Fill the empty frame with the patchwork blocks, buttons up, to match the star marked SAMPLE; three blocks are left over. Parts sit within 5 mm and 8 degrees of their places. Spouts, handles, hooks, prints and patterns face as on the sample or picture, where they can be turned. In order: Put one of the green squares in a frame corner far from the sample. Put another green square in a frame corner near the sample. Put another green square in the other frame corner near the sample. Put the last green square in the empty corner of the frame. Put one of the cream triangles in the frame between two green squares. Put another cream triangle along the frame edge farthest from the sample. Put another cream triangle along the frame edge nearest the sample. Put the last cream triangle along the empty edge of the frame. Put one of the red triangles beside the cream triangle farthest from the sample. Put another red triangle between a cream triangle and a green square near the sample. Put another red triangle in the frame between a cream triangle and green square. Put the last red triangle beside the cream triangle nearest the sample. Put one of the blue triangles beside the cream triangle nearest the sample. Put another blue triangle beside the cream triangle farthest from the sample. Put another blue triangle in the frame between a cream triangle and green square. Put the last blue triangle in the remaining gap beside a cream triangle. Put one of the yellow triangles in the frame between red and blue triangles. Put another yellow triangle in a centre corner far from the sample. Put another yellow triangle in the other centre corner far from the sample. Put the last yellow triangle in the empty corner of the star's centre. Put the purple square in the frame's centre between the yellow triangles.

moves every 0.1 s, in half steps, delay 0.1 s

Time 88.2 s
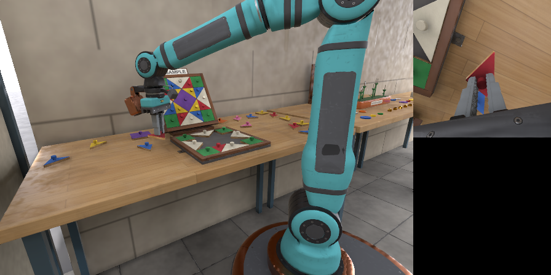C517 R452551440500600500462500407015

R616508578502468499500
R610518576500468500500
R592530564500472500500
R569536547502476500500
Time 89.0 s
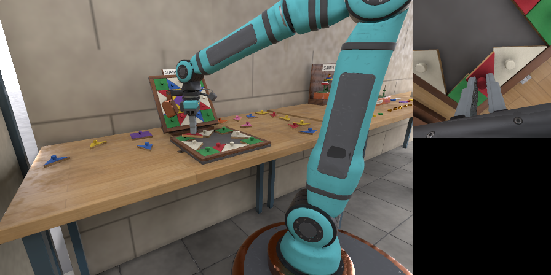C517 R480557459499600500491500400015

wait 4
R500498498
hold
hold
R500508498500502500500
R500518498
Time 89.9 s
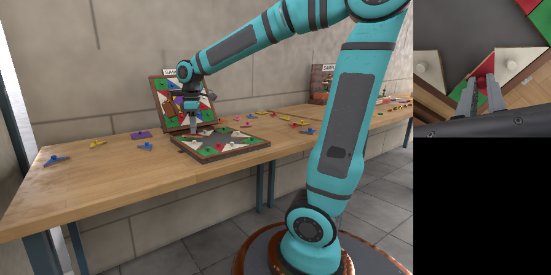C517 R480557459500600500491500400015

R500526498
R500526498
R498524498
R496518496
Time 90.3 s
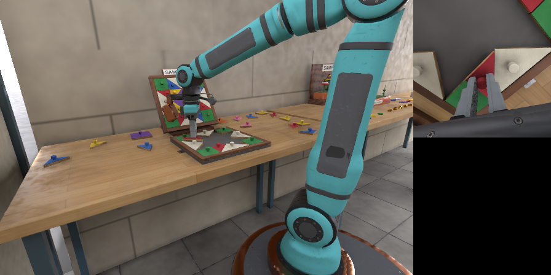C517 R479561459500600500490500400015

R494512499
R496508498
hold
hold
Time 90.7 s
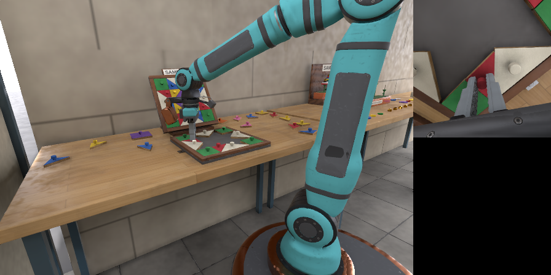C517 R478564459500600500490500400015

hold
R502498498500500500510
hold
hold
hold
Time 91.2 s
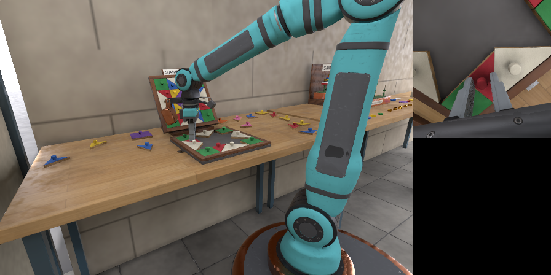C517 R478564459500600500490500400025

R502484500
R502458500
R515434513
R540424536
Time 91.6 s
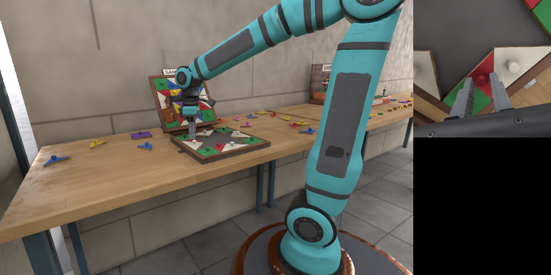C517 R478561459500600500490500400025

R568436564500500500511
R589456586
R602478597
R606490600
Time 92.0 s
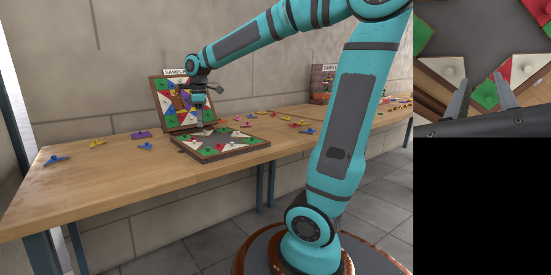C517 R489551469499600500490500400036

R608496602
R608498602
R608498604502498498500
R608500604
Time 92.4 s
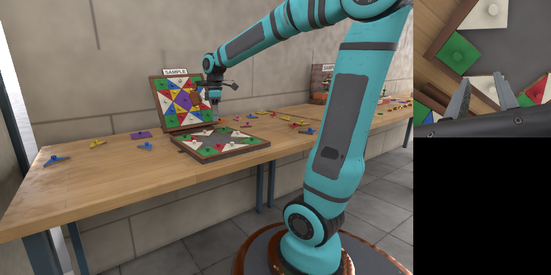C517 R505551485499600499490499400036

R608500604
R610500603
R609498603
R609500603
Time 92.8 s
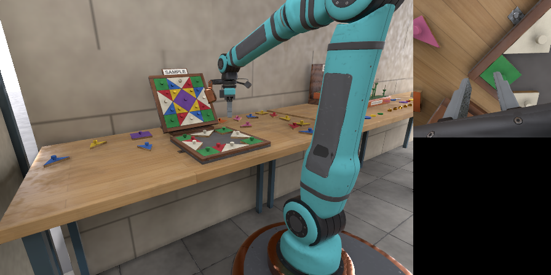C517 R523550502499600500491499400036

R610500605
R610500605502498498500
R609500603
R607500603
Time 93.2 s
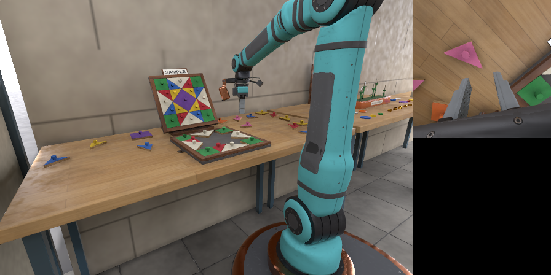C517 R540550519499600500492500400036

R607500604
R607500604
R609500604
R608498602
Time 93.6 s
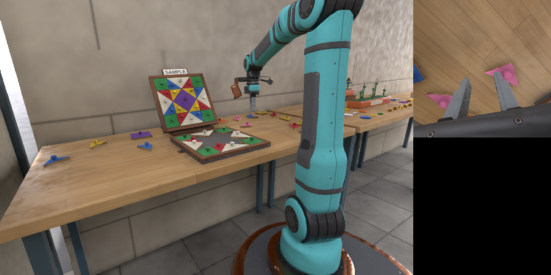C517 R557551536499600500492500400036

R608500602
R606500602500498500500
R606502602
R606502602
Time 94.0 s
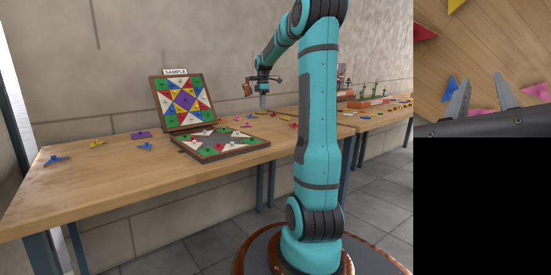C517 R574551552499600500493500400036

R606512601
R603526597
R588542584502500498500
R567554561
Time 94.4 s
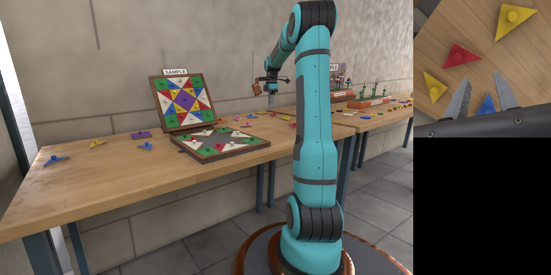C517 R591553569499600499493499400036

R541550537
R519532517
hold
hold
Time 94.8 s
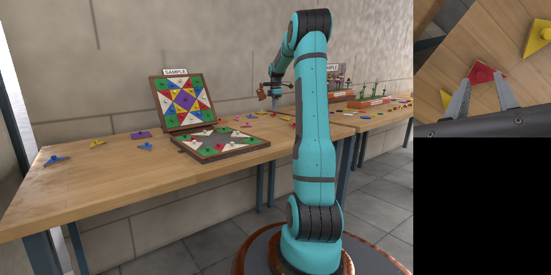C517 R598561576500600500493500400036

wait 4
R500496496
hold
hold
R498512498
R498526498
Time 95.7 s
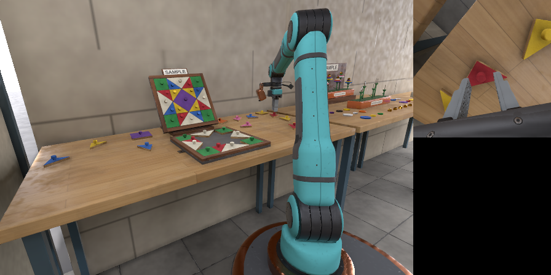C517 R598561576500600500493500400036

R498532498
R500524498
hold
hold
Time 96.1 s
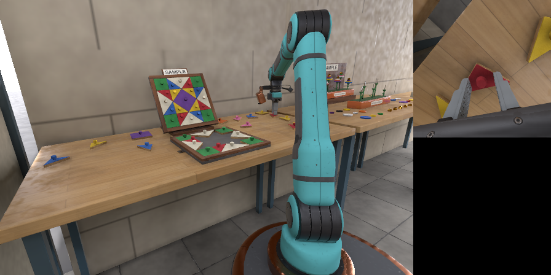C517 R598566576500600500493500400036

hold
R500498498500498500476
hold
hold
hold
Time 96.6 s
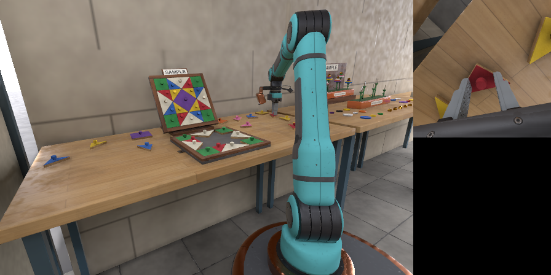C517 R598567576500600500494500400036

hold
hold
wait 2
R500492498500502500500
R500472498500504500500
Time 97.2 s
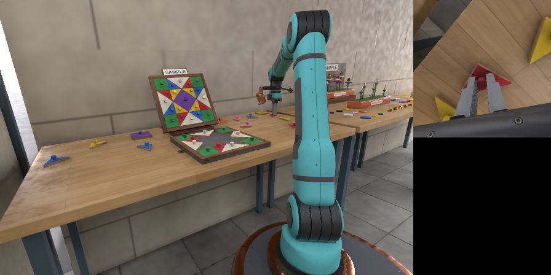C517 R598566576500600500494500400015

R498446494500510500500
R486422473502522500500
R470412448502536500500
R451426417500546500500
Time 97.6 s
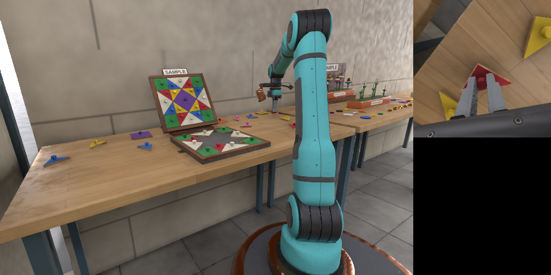C517 R598560575500600500489500401015

R436448397500550500500
R429474383500550500500
R426488378500550500500
R426496377500550500500
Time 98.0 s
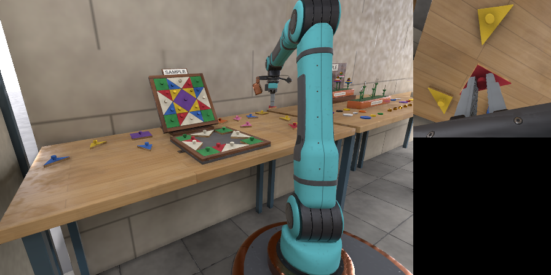C517 R589551561500600500463500407015

R425498376498550501500
R426498377498550501500
R425496377499550503500
R426496378501550502500
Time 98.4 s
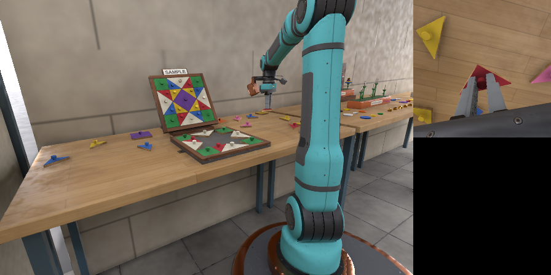C517 R577551541500600500439500421015

R425496377501552501500
R425498377500552500500
R427498376499550502500
R427498376499550502500
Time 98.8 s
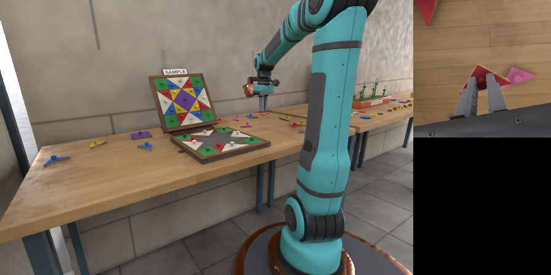C517 R566551524500600501421501439015

R426498377499550502500
R425498377500550500500
R425498378500550500500
R426496378499550502500
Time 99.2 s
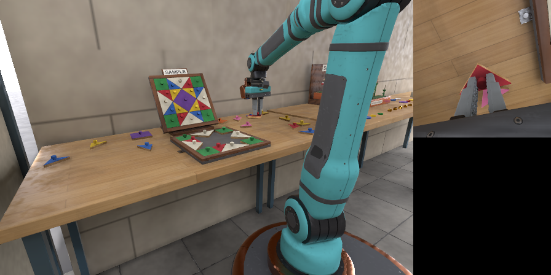C517 R552551502500600500406500467015

R426498378499552502500
R427498377500552502500
R427502378500550502500
R428508378500550502500
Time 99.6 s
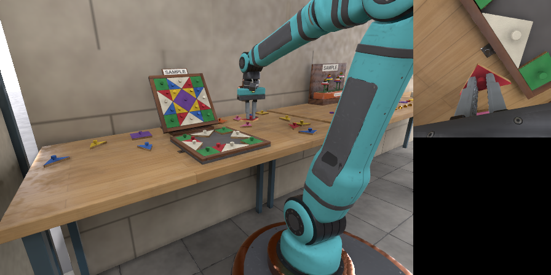C517 R540551482500600501400500495015

R430518383498548502500
R441530403498544502500
R456536428498536500500
R474530459498524500500
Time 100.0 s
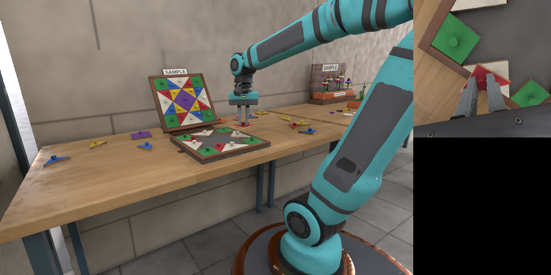C517 R529553464500600501402500522015

hold
hold
hold
hold
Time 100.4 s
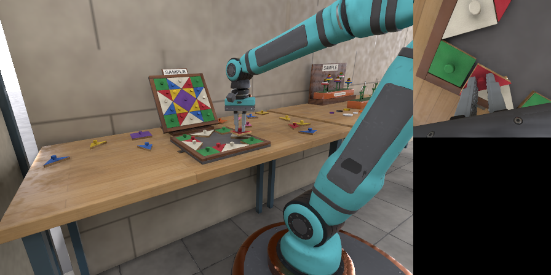C517 R526557458500600500405500532015

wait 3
R502500499
hold
hold
R502508499
R501518502
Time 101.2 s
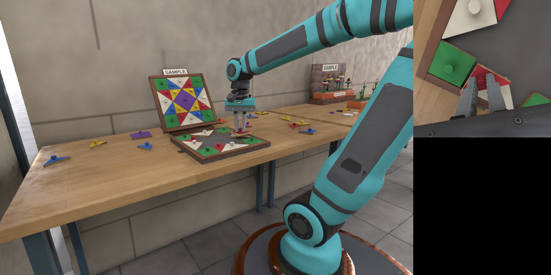C517 R526557459500600500405500532015

R501526502
R500526500
R504522499
R508518499
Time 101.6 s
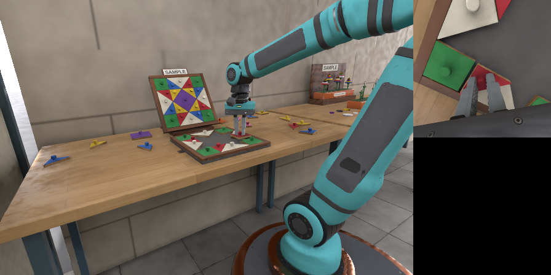C517 R526561459500600500405500532015

R508514499
R506508500
hold
R502500499
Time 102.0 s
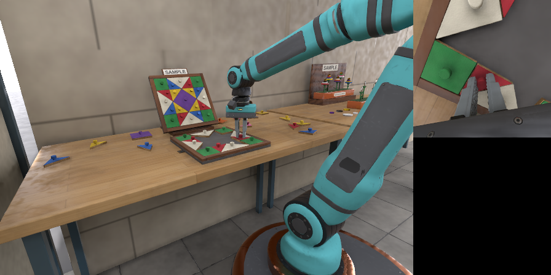C517 R527564459500600500405500532015

hold
hold
R502500499500500500510
hold
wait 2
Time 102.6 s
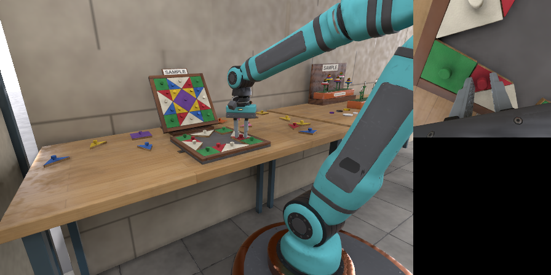C517 R527564459500600500405500532025

R499484498
R499462498500498500500
R513438508501494502500
R539428523500488500500
R570434542500484500511
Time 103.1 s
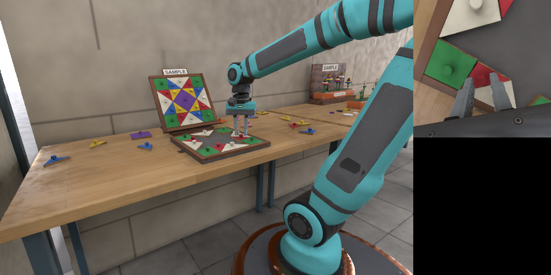C517 R527560459500600500405500531025

R593454557500482500500
R608474565500482500500
R615490570502482500500
R619496572502482498500
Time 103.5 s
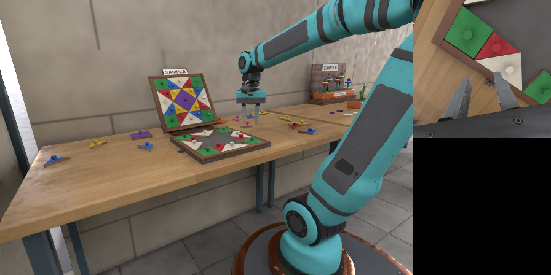C517 R540551467499600500402499522036

R619498574502480498500
R620498575502480498500
R620500575500480498500
R619500575500482498500
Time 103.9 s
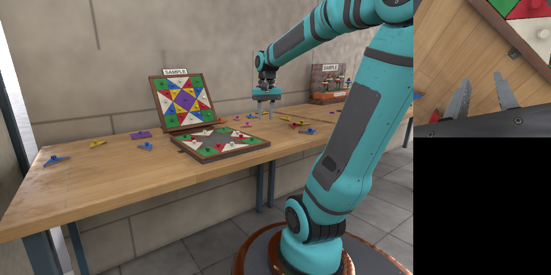C517 R558551479499600500401499511036

R619500574500482498500
R619502573502482498500
R619506573502480498500
R617518570502480498500
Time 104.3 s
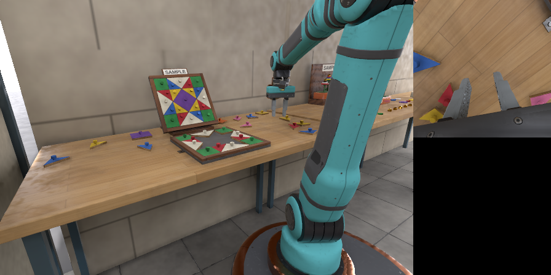C517 R577550491499600500400499501036

R613532570500480498500
R598546558500482498500
R573554545500484498500
R546550526
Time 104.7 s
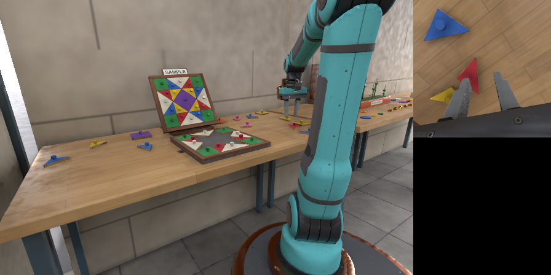C517 R595555502499600500400499491036

hold
hold
hold
hold
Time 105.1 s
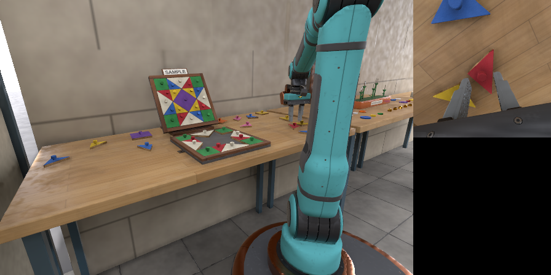C517 R601561506500600500401500486036

R500514498
R500528498
R500534498
R500526500
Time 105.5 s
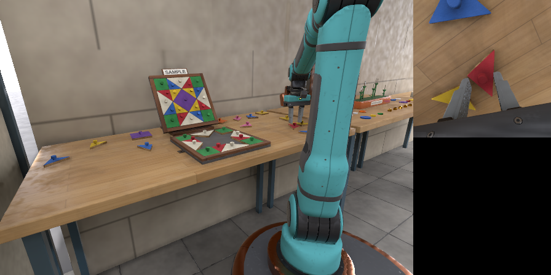C517 R601564506500600500401500486036

R500514498
hold
hold
R500498498500498500476
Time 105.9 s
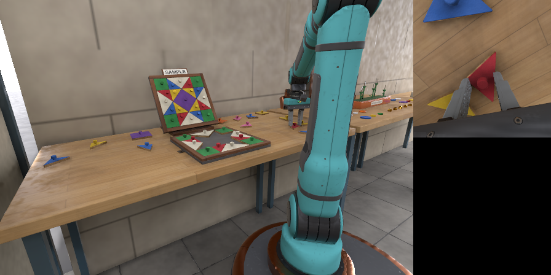C517 R601567506500600500401500486036

hold
hold
hold
R498494498
R498472498502502500500
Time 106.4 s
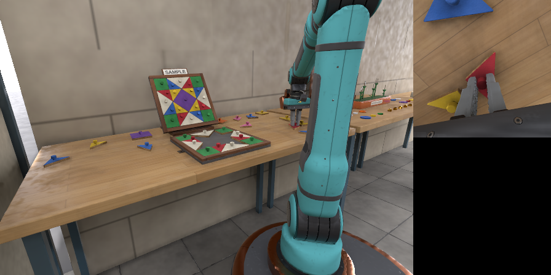C517 R601567506500600500401500485015

R494446497
R475422490502504500500
R448414484500504500500
R414428476500506500500
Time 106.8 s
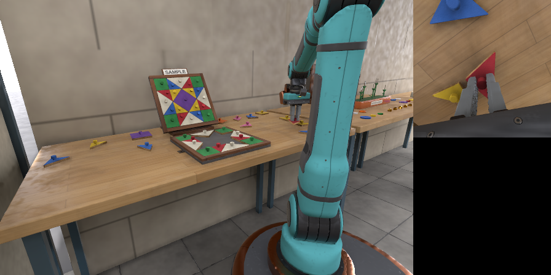C517 R599559506500600500401500487015

R389450471500508500500
R373474466500508500500
R367488465500508500500
R365496464500508502500
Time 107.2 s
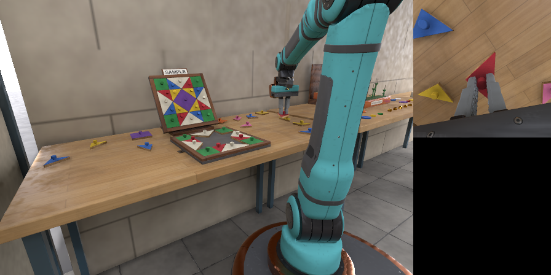C517 R582551501501600500400501491015

R365498464500508502500
R364500465500508502500
R364500465500506502500
R364500464500506502500
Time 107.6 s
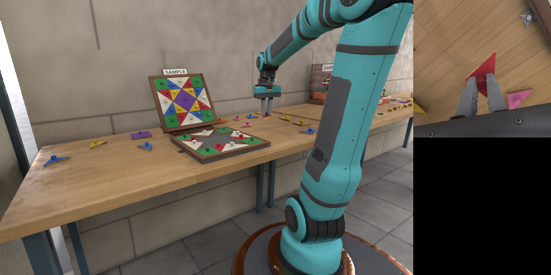C517 R560551496501600500400501495015

R364500464500506502500
R363500464500508502500
R363500466500508502500
R365500465500508502500
